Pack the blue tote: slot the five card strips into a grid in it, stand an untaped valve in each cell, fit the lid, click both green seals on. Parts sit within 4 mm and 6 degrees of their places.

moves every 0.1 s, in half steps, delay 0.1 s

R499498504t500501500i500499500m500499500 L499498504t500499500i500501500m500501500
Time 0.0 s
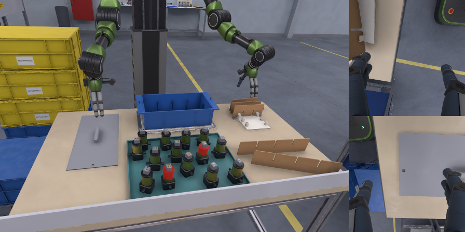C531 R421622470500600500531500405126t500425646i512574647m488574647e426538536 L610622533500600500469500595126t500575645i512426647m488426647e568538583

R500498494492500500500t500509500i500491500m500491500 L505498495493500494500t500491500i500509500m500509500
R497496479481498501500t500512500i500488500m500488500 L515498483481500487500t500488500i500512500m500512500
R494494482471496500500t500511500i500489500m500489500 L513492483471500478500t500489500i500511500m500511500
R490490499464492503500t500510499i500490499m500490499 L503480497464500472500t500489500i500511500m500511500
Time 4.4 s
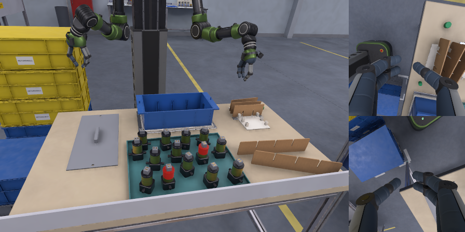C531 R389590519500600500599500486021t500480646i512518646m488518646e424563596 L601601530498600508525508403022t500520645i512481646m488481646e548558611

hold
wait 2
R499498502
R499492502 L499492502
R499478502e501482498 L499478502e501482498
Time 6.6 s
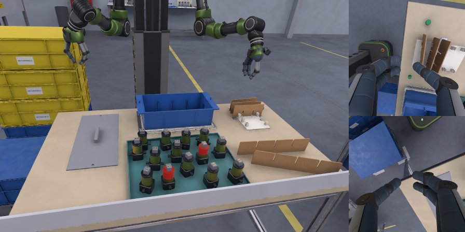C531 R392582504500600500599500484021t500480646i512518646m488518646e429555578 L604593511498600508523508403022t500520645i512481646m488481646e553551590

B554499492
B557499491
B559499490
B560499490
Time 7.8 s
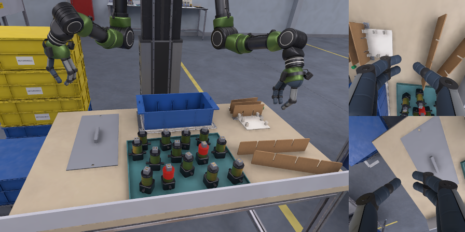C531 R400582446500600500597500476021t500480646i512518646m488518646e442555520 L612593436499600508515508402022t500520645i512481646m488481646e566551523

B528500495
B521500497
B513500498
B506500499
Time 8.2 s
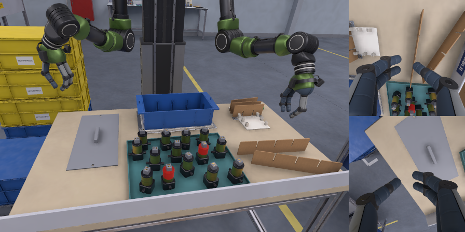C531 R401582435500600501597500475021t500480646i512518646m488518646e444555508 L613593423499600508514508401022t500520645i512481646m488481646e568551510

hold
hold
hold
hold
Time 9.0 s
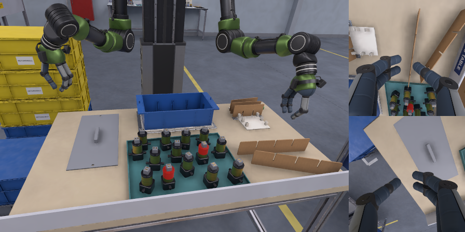C531 R401582434500600500597500475021t500480646i512518646m488518646e444555507 L613593421499600508514508401022t500520645i512481646m488481646e569551508

hold
L500518500
L500542494
L499568489
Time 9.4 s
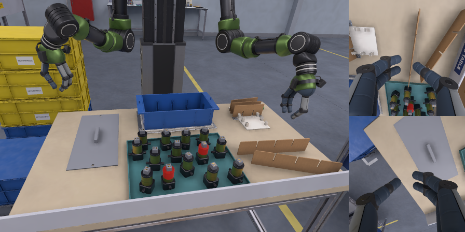C531 R401582434500600500597500475021t500480646i512518646m488518646e444555507 L613594421499600508514508401022t500520645i512481646m488481646e569551508

L497584487500502500500
L497592487
L499594489
L498590493
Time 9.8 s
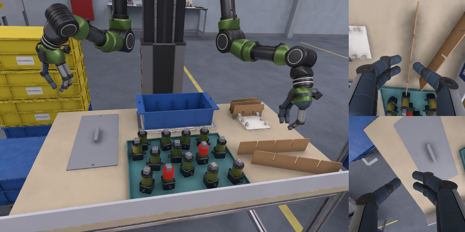C531 R401582434500600500597500475021t500480646i512518646m488518646e444555507 L612607419499600509513509401022t500520645i512481646m488481646e569550507

L499582496
L499566498
L498548499498500499500
L499528502
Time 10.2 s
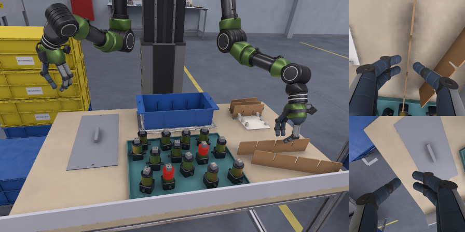C531 R401582434500600500597500475021t500480646i512518646m488518646e444555507 L612619418499600509513509401022t500520645i512481646m488481646e569550505

hold
hold
hold
hold
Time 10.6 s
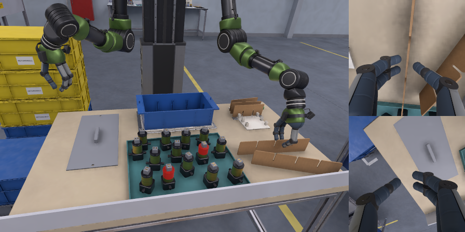C531 R401582434500600500597500475021t500480646i512518646m488518646e444555507 L612623418499600508513508401022t500520645i512481646m488481646e570550505

Lt500496500i500505500m500505500
hold
Lt500496500i500505500m500505500
Lt500496500i500505500m500505500
Lt500496500i500505500m500505500
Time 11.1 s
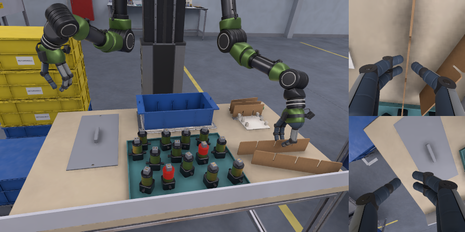C531 R401582434500600500597500475021t500480646i512518646m488518646e444555507 L612623418499600508513508401013t500516645i512486647m488486647e570550505

Lt500496500i500505500m500505500
Lt500496500i500505500m500505500
Lt500496500i500505500m500505500
Lt500496500i500505500m500505500
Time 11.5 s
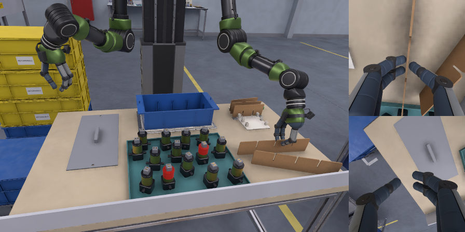C531 R401582434500600500597500475021t500480646i512518646m488518646e444555507 L612623418499600508513508401003t500511645i512492647m488492647e570550505

Lt500499500i500501500m500501500
Lt500495498i500504498m500503498
L499500502t500491495i500507496m500507496
Lt500488493i500509495m500509495
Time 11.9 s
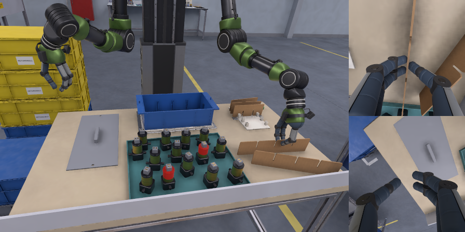C531 R401582434500600500597500475021t500480646i512518646m488518646e444555507 L612623418499600508513508401000t500510645i512493647m488493647e570550505

Lt500489494m500509496
L499488502t500489495i500509496m500509496
L499468502
L497440503500506500500
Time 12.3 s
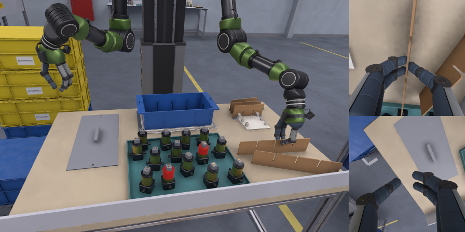C531 R401582434500600500597500475021t500480646i512518646m488518646e444555507 L612622418499600508513508401000t500509644i512494646m488494646e569550505

L492410506500514500500
L482404512500532500500
L470418521500554500500
L457442528500574500500
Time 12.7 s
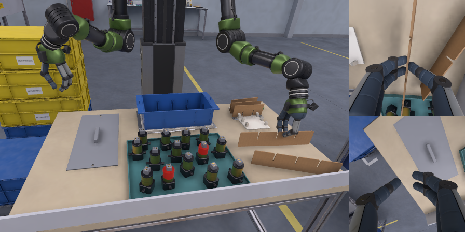C531 R401582434500600500597500475021t500480646i512518646m488518646e444555507 L611611418500600508506508401000t500509644i512494646m488494646e569550507

L452464533500586500500
L450476532500592500500
L450484532499592502500
L449486534499592502500
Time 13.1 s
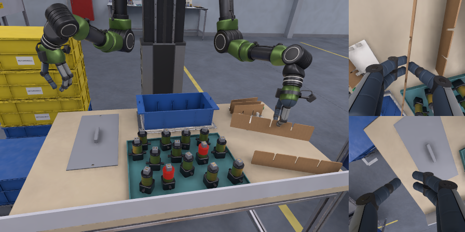C531 R401582434500600500597500475021t500480646i512518646m488518646e444555507 L605604423504600507465508407000t500509644i512494646m488494646e567552510

L449486534499592502500
L449486534498592499500
L449486534497592497500
L449486534491592495500
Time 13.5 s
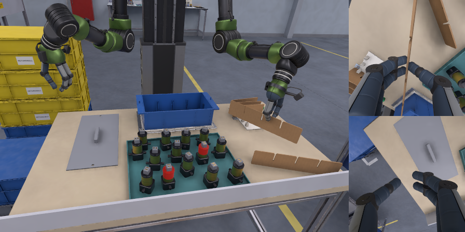C531 R401582434500600500597500475021t500480646i512518646m488518646e444555507 L596601428507600504420508441000t500509644i512494646m488494646e565553513

L449488534486590492500
L451488535479588486500
L451488537474584483500
L453488535469582477500
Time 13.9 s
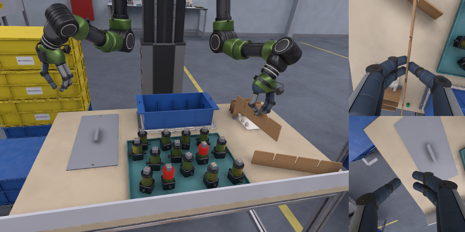C531 R401582434500600500597500475021t500480646i512518646m488518646e444555507 L589600432511599493403509479000t500509644i512494646m488494646e562554517

L453488535467580475500
L453488535470580471500
L453488535473578470500
L456490534476578467500
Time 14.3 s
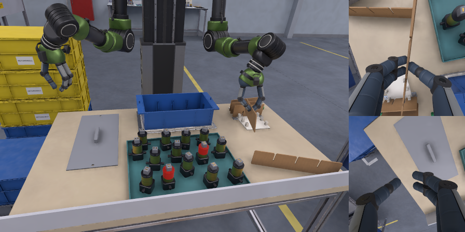C531 R401582434500600500597500475021t500480646i512518646m488518646e444555507 L582598437516594470405523521000t500509644i512494646m488494646e556555529

L456490532478576467500
L456490532484576467500
L456488532488574466500
L456488532493574465500
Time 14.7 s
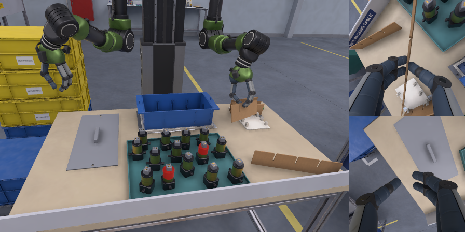C531 R401582434500600500597500475021t500480646i512518646m488518646e444555507 L575596442516586452427543553000t500509644i512494646m488494646e552555540

L456490532495574464500
L456490532497574464500
L456488532499572465500
L458488532499572465500
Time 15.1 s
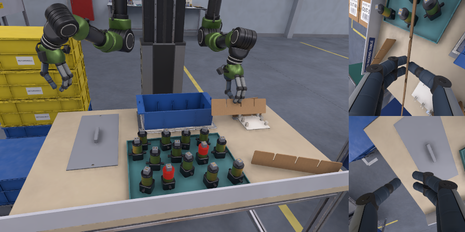C531 R401582434500600500597500475021t500480646i512518646m488518646e444555507 L567594447510581443468557576000t500509644i512494646m488494646e551554550

L458488532501570465500
L459488530503572466500
L457488530504572464500
L457488530505572464500
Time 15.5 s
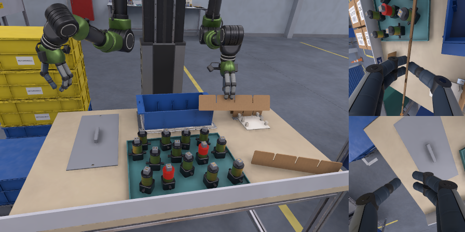C531 R401582434500600500597500475021t500480646i512518646m488518646e444555507 L560592451503581441511559580000t500509644i512494646m488494646e553553555

L457488530507572465500
L457488530509572467500
L457488530511574468500
L457486530511576468500
